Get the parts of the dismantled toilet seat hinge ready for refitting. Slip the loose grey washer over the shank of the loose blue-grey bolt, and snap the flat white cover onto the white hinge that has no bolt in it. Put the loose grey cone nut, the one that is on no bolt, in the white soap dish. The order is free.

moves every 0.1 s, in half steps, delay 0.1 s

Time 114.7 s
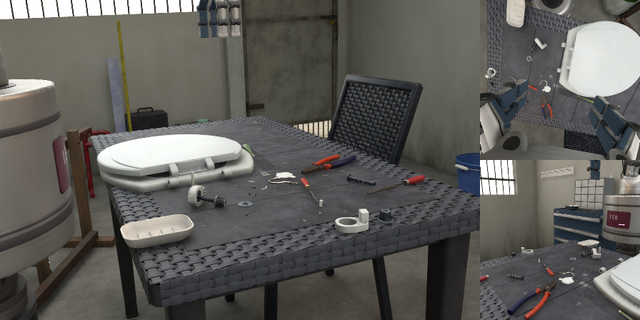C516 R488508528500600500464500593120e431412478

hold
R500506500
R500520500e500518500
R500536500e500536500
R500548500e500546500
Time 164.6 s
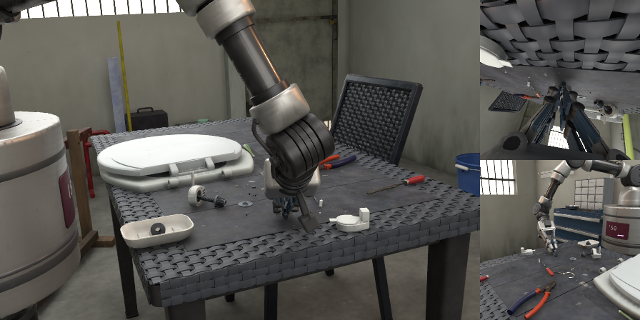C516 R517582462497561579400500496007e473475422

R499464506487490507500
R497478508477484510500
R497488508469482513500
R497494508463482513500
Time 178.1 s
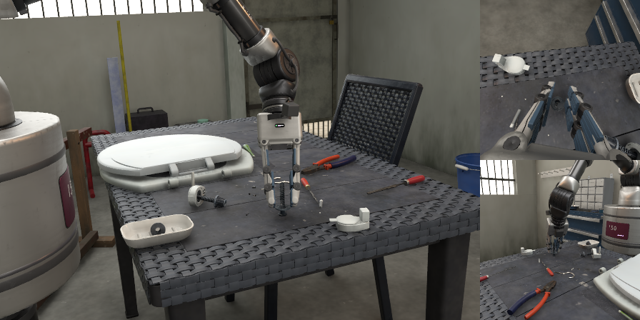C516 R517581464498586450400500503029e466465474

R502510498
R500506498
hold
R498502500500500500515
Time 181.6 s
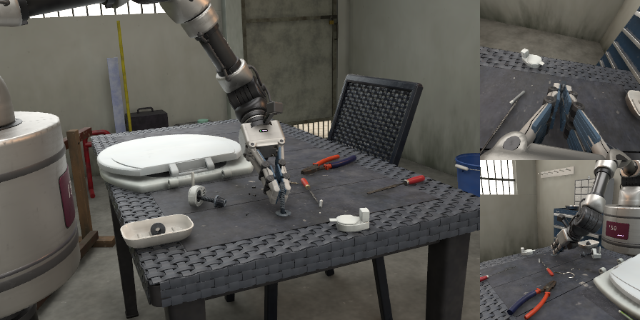C516 R515580473520561424403500475008e460478491

hold
R500490500
R500480500502502502500
R500470500508504503500
R502466500516506505500
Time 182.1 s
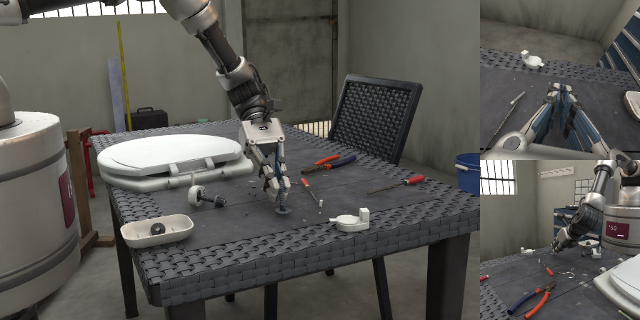C516 R515578473519562424403500475007e459476491

R502472502529510505500
R502480502537514507500
R504488502543518508500
R504492502545518506500
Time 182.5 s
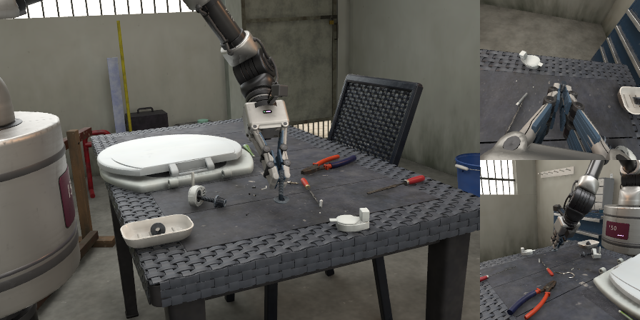C516 R515572473512576436402500482007e460464484

R504500502541514504500
R504506502530512503500
R502512502516508503500
R502514502508504501500
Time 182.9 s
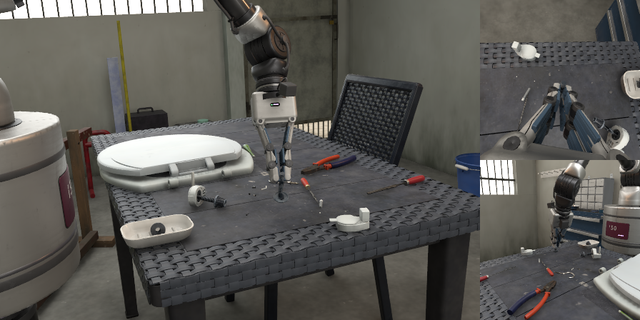C516 R516572473503591459400500493007e461456474

hold
hold
hold
R500502498506500499500
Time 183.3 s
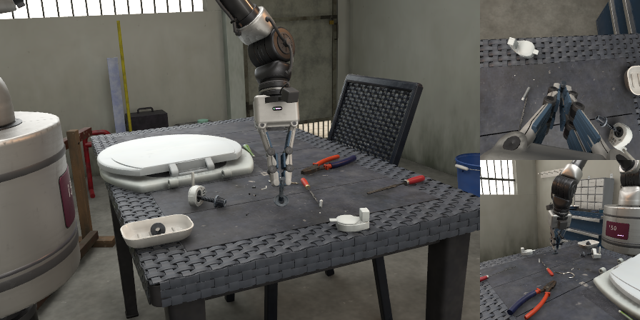C516 R517574473502593463400500495007e462457473

R499504494514500501500
R499504488528500503500
R501504484538500503500
R500504482544500502500
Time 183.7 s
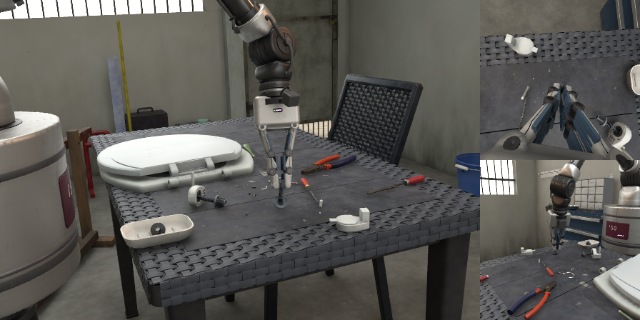C516 R516575472501596473400500495007e462454469

R500504482546500502500
R500506482549500504500
R502508480549500504500
R502510482546500502500
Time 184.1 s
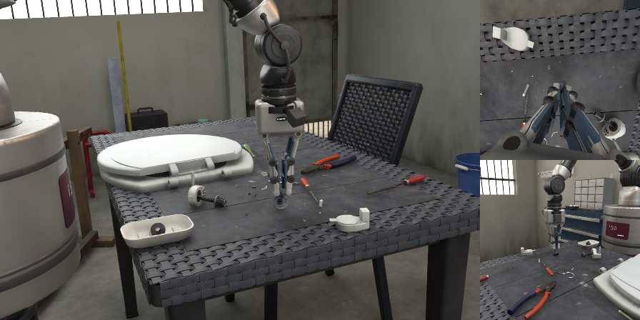C516 R516576469499600506400499495007e464450455

R501512486542500502500
R501512490536500501500
R501514492528500501500
R501512494518500500500
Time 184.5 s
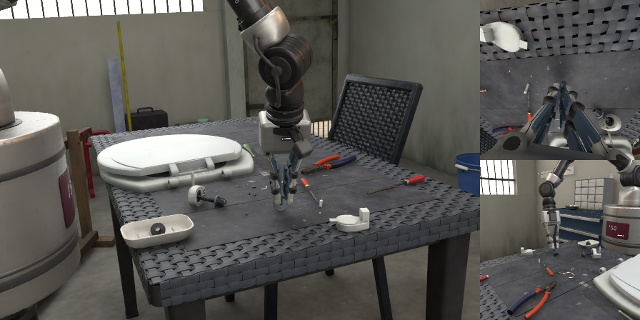C516 R517578466498594535400500495007e467453442

R500512496512500501500
R500510498512500501500
R500512498516500501500
R500512496520500500500
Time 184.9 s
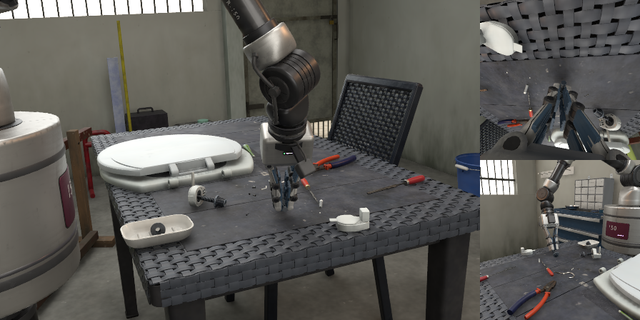C516 R517580465497589546400500495007e469458437

R499510494524500502500
R501510492526500502500
R501510494526500502500
R500508496520500500500
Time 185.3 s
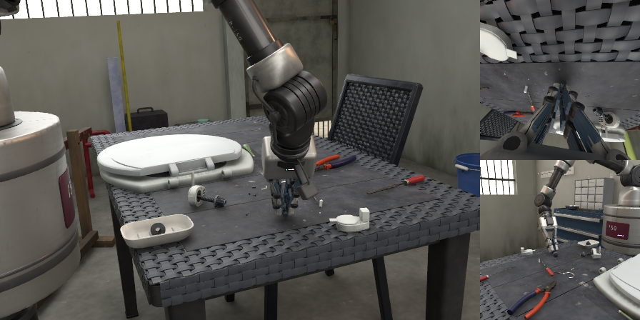C516 R517583463496580560400500495007e472465430

R500504498512500501500
R500502500
R500502500500500500518
hold
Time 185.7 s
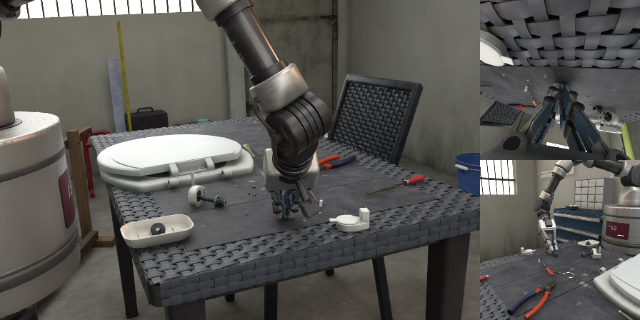C516 R517584463496573568400500495007e473470427

hold
hold
R500500500
hold
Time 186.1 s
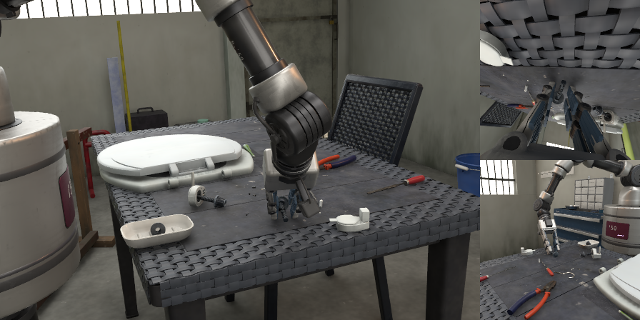C516 R517584463496573568400500495026e473470427

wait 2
R500492500
R500480500
R500466500
R500458500496498502518
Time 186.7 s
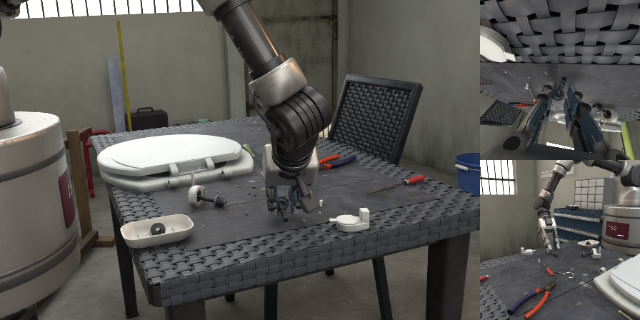C516 R517581463496573568400500495026e472468427

R500462500489494509500
R498474502481490514500
R498488502473488516500
R498496502465488517500
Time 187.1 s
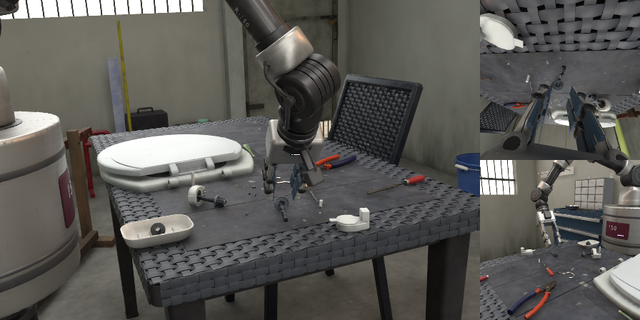C516 R517574463488579560401492490041e471462430

R498498500461488516500
R498500500459490514500
R498500500457492510500
R500500502454492506500
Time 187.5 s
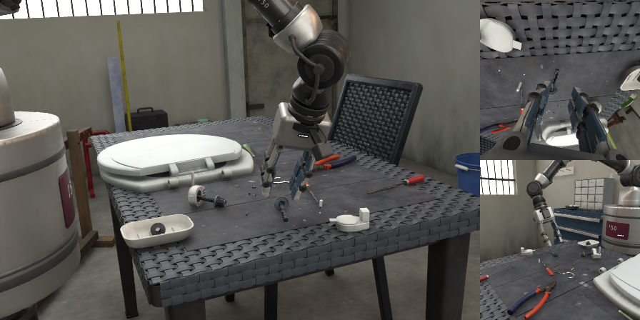C516 R516574463474590534403478487044e471461439

R502500502454494504500
R500500500454496500500
R500500498454496498500
R500498500455496494500
